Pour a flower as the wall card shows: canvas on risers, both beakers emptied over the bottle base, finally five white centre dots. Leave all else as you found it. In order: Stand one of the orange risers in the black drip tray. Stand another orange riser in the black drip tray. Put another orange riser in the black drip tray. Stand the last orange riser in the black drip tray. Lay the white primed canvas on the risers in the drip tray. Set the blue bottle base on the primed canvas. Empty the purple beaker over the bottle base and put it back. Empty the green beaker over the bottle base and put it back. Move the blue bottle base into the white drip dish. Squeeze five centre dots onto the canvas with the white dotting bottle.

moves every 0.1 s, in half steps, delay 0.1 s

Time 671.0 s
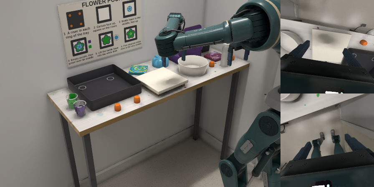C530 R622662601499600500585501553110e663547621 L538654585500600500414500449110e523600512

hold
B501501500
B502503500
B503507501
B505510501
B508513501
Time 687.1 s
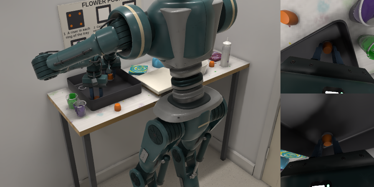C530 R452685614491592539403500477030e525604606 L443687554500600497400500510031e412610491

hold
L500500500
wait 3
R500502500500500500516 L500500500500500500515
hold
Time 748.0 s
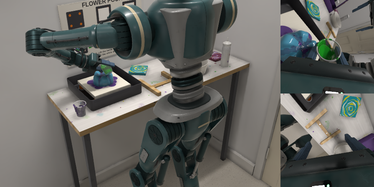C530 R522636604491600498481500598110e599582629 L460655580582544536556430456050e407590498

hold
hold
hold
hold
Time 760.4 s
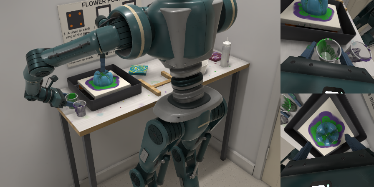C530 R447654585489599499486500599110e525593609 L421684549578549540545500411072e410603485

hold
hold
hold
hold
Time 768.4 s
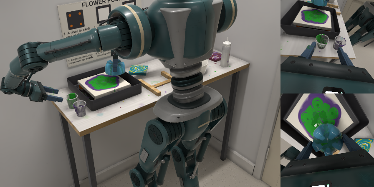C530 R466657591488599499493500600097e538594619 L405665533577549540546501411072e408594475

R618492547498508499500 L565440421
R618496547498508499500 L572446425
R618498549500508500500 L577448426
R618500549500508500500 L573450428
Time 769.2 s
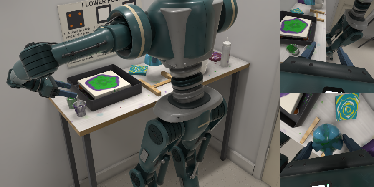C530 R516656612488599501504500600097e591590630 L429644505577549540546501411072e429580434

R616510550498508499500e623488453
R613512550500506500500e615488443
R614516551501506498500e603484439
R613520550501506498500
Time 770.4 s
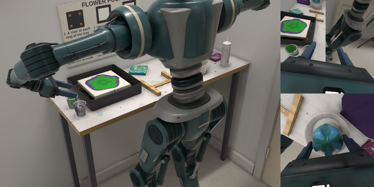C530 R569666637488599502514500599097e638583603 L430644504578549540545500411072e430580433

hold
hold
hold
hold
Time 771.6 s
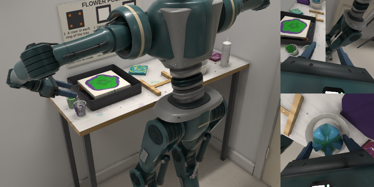C530 R569666637488599502514500599097e638583603 L430644505578549540545500411072e430580433

hold
hold
hold
hold
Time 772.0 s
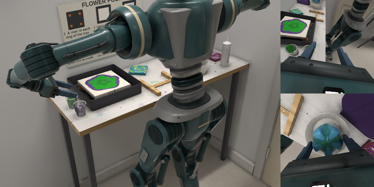C530 R569666637488599502514500599097e638583603 L430644505578549540545500411072e430580433

hold
hold
hold
hold
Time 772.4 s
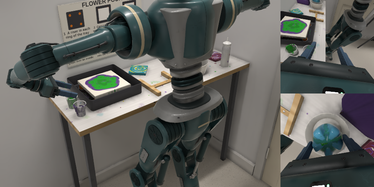C530 R569666637488599502514500599097e638583603 L430644505578549540545500411072e430580433

hold
hold
hold
hold
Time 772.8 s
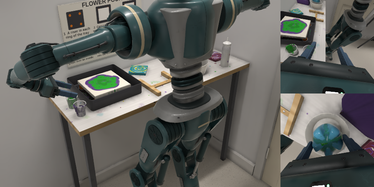C530 R569666637488599502514500599097e638583603 L430644505578549540545500411072e430580433

hold
hold
hold
hold
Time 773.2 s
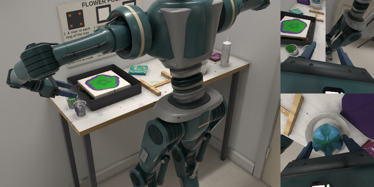C530 R569666637488599502514500599097e638583603 L430644505578549540545500411072e430580433

hold
hold
hold
hold
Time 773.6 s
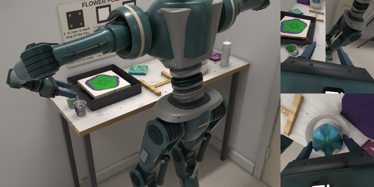C530 R569666637488599502514500599097e638583603 L430644505578549540545500411072e430580433

hold
hold
hold
hold
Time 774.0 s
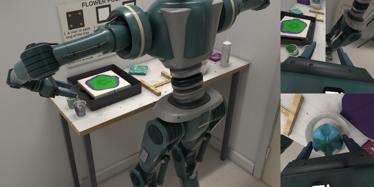C530 R569666637488599502514500599097e638583603 L430644505578549540545500411072e430580433

hold
hold
hold
hold
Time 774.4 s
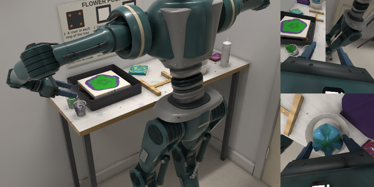C530 R569666637488599502514500599097e638583603 L430644505578549540545500411072e430580433

hold
hold
hold
hold
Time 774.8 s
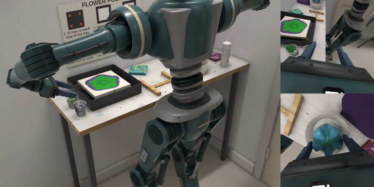C530 R569666637488599502514500599097e638583603 L430644505578549540545500411072e430580433

hold
hold
hold
hold
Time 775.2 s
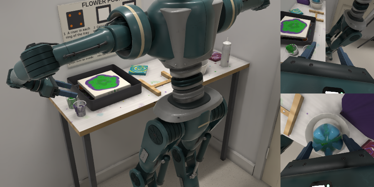C530 R569666637488599502514500599097e638583603 L430644505578549540545500411072e430580433

hold
hold
hold
hold
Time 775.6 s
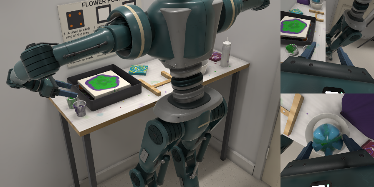C530 R569666637488599502514500599097e638583603 L430644505578549540545500411072e430580433

hold
hold
hold
hold
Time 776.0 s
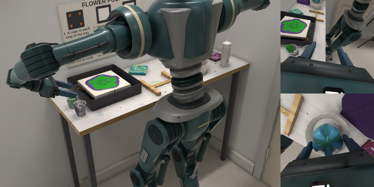C530 R569666637488599502514500599097e638583603 L430644505578549540545500411072e430580433

hold
hold
hold
hold
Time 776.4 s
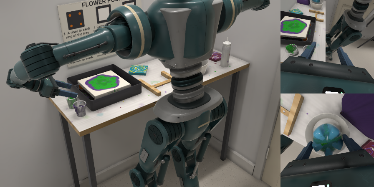C530 R569666637488599502514500599097e638583603 L430644505578549540545500411072e430580433

hold
hold
hold
hold
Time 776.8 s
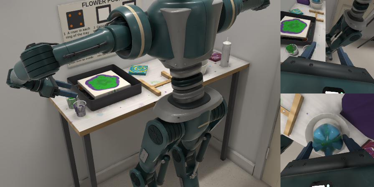C530 R569666637488599502514500599097e638583603 L430644505578549540545500411072e430580433

hold
hold
hold
hold
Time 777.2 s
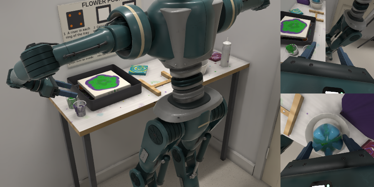C530 R569666637488599502514500599097e638583603 L430644505578549540545500411072e430580433

hold
hold
hold
R501518498
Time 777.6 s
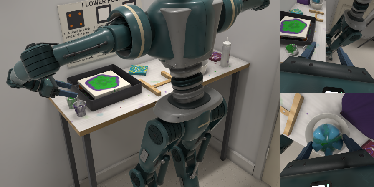C530 R569666637488599502514500599097e638583603 L430644505578549540545500411072e430580433

R501536498
R503550497
R504556495
R503550497
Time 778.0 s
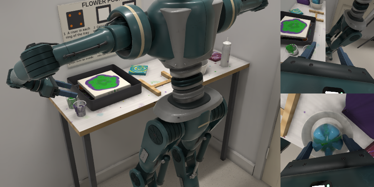C530 R570674637488599502514500599097e636585605 L430644505578549540545500411072e430580433

R500538500
R500526500
R500518500
hold
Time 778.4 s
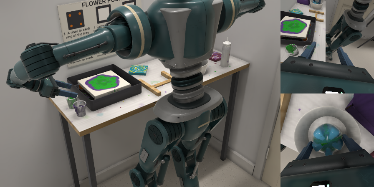C530 R570682637488599502514500599097e634587607 L430644505578549540545500411072e430580433

R501504498
hold
hold
R500500500500500500500
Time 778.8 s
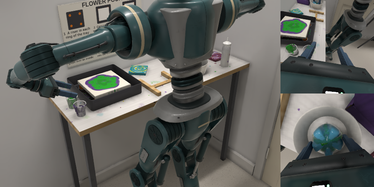C530 R570682637488599503514499599097e634587608 L430644504578549540545500411072e430580433

hold
hold
hold
R500500500500500500513
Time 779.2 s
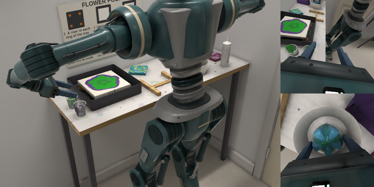C530 R570682637488599503514499599097e634587608 L430644504578549540545500411072e430580433

hold
hold
hold
hold
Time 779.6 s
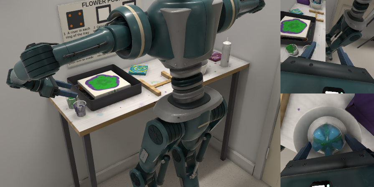C530 R570682636488599503514499599110e634587608 L430644505578549540545500411072e430580433

hold
R500474500498500499500
R500444500
R501426498 L500500500
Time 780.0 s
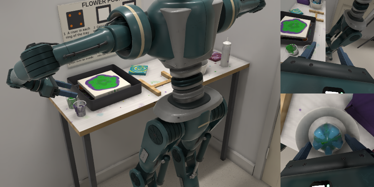C530 R570677637489599502514500599110e635586606 L430644505578549540545500411072e430580433

R507424495498498499460
R526444491498486487500
R548468484498470472500
R569486478500458457500
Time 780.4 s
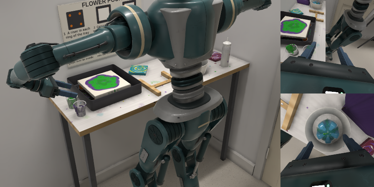C530 R574665635495600501507500600094e639583602 L430644505578549540545500411072e430580433

R583494477503450450500
R589500479509446450500
R587502485513444451500
R579504491519446450500
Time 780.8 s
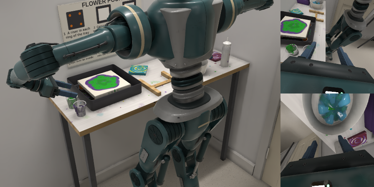C530 R591664630528595510470499595070e640582600 L430644505578549540545500411072e430580433

R571506498523446451500
R563506504528444455500
R555504510532446459500
R546504514539446465500
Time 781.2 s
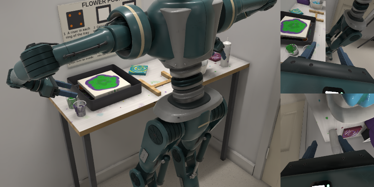C530 R608665630549573547430500572070e642582597 L430644505578549540545500411072e430580433

R538502517542444467500
R533500520545444473500
R526500522548444478500
R520500523550444482500
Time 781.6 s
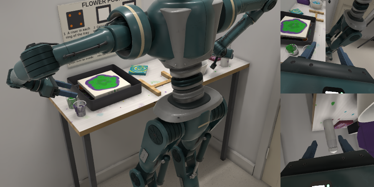C530 R616666634534542584408500538070e642583598 L430644505578549540545500411072e430580433

R516498522549444486500
R515496516543452493500
R516498509534464498500
R510498504520480499500
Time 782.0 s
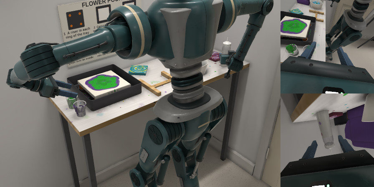C530 R619666637507513599400500507070e640588600 L430644505578549540545500411072e430580433

hold
hold
hold
R500506521
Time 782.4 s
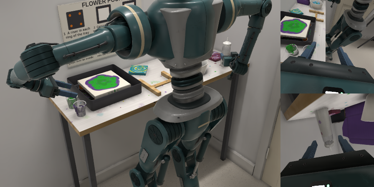C530 R620666637501508600400500501070e639591600 L430644505578549540545500411072e430580433

R502512544
R499518560
R499520562
R500518561
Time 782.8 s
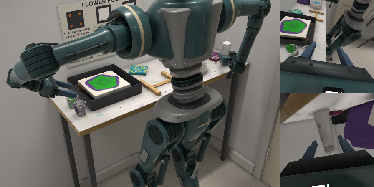C530 R620669649501508600400500501070e638592602 L430644505578549540545500411072e430580433

R502514552
R501510538
R500508524
R498504511
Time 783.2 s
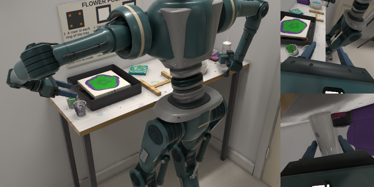C530 R620671657502508600400500502070e637593603 L430644505578549540545500411072e430580433

hold
hold
hold
hold
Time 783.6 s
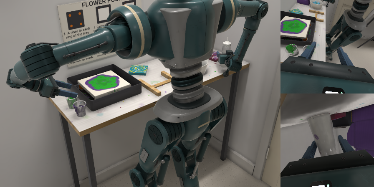C530 R620672658502508600400500502070e637594603 L430644505578549540545500411072e430580433

hold
R500500500500500500497
R500500500500500500496
hold
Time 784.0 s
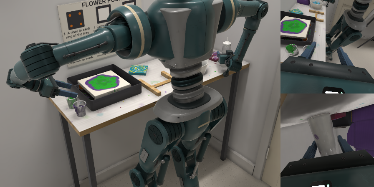C530 R620672658502508600400500502066e637594603 L430644505578549540545500411072e430580433

R500500500500500500497
hold
R500500500500500500497
hold
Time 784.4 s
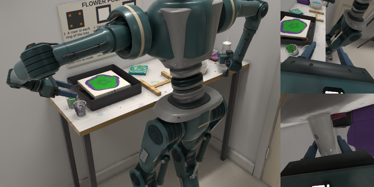C530 R620672658502508600400500502060e637594603 L430644505578549540545500411072e430580433

R500500500500500500497
hold
R500500500500500500497
hold
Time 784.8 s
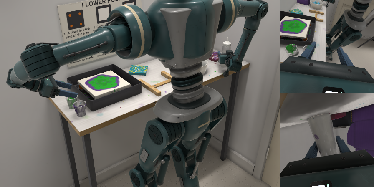C530 R620672658502508600400500502054e637594603 L430644505578549540545500411072e430580433

R500500500500500500497
hold
R500500500500500500497
hold
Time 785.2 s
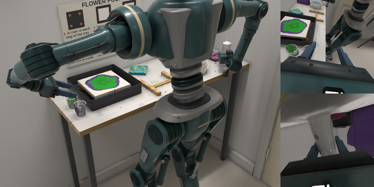C530 R620672658502508600400500502048e637594603 L430644505578549540545500411072e430580433

R500500500500498500497
hold
hold
R500500500500500500496
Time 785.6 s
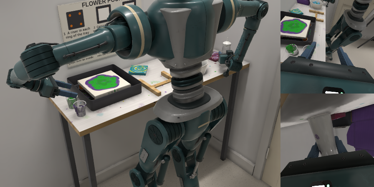C530 R620672658501508600400500501047e637594603 L430644505578549540545500411072e430580433

R500500500500500500509
hold
hold
hold
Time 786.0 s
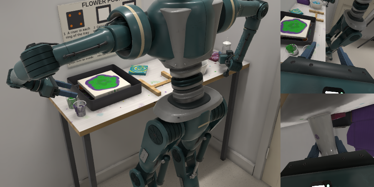C530 R620672658501508600400500501047e637594603 L430644505578549540545500411072e430580433

hold
R500476500
R498452499499500502500
R489436498500494516500
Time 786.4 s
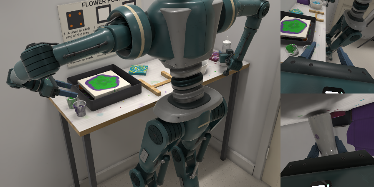C530 R620667658501508600400500501047e639589601 L430644505578549540545500411072e430580433

R471436494498484533500
R434438488494474553500
R398442478491468569500
R376452469484466573500
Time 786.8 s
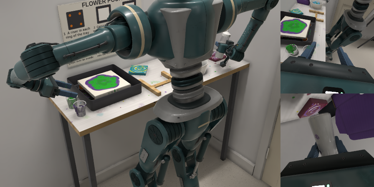C530 R610655656485509598405471488047e644580596 L430643505578549540545500411072e430580433

R370464464478464571500
R367472462474466567500
R365478460471468565500
R363484456466468561500
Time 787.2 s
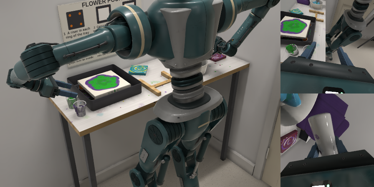C530 R582648648456510589438425477047e645577593 L430644505578549540545500411072e430580433

R368486454463468555500
R366488453460468553500
R367490452455468549500
R372492450451470545500
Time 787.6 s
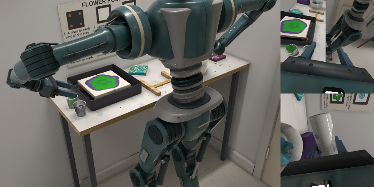C530 R554645639432510573478403492047e642582598 L430644505578549540545500411072e430580433

R373492448451470542500
R373494446449470538500
R373494446444470534500e448548545
R375496445443470530500
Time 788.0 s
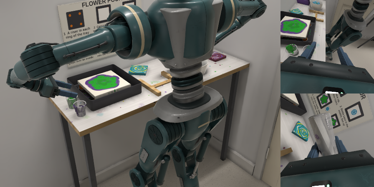C530 R526643627415510552506404528047e635592605 L430644505578549540545500411072e430580433

R377496444441470526500
R377498441440470520500
R377498441440472517500e415548540
R378500442439472513500e406542538
